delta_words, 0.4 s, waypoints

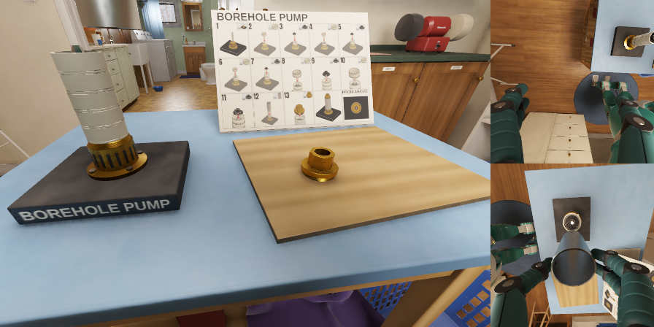R -150 -125 290, 0 100 -1, -14 1 99, 52, tips 0 -34 145, 12 35 146, -12 35 146. L -536 -284 82, 0 100 0, 99 0 13, 126, tips 0 75 145, 12 -74 147, -12 -74 147. Base. Head -8 31. Camera 208, 0 52 86, 100 0 0

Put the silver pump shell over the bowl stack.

R left 10 down 3 tipaway 0 close 15t500519495i500485497m500485497 L right 1 B500500500
